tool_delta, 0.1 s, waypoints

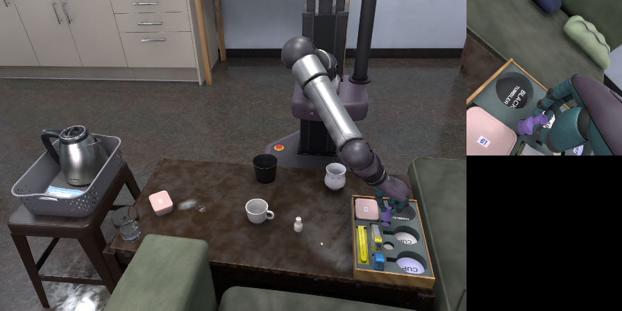R 384 814 800, 0 100 1, 99 0 -12, 9, tips 15 33 124, 24 56 126, 6 57 125, -11 43 56, -22 42 51. Base. Camera 908, -5 59 81, 100 9 0

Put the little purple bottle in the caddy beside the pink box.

R499501502500500500491t501510497i499495498m500497499r500500500l501499501 B500500500
